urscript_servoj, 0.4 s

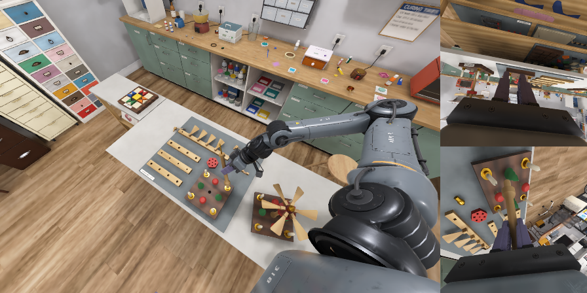R joints 29 84 -57 132 -35 -8 109, 372 -237 231, 34 53 -78, -32 84 43, 17. L joints -12 91 -54 125 -5 14 27, 214 257 140, 19 -74 -64, 97 25 0, 20. Torso joints 587. Base. Camera 209 -47 864, 37 -35 -86, -69 -72 0
servoj([0.5043, 1.4648, -0.9878, 2.2960, -0.6033, -0.1428, 1.8945]) # right
rq_move(210) # right
servoj([-0.2041, 1.5919, -0.9492, 2.1771, -0.0820, 0.2513, 0.4651]) # left
rq_move(200) # left
set_torso([0.587])
set_base([0.000, 0.000, 0.0000])

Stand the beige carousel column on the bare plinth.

servoj([0.5456, 1.3582, -1.1082, 2.2974, -0.4812, -0.2501, 1.5687]) # right
rq_move(255) # right
set_base([0.000, 0.000, -0.0002])
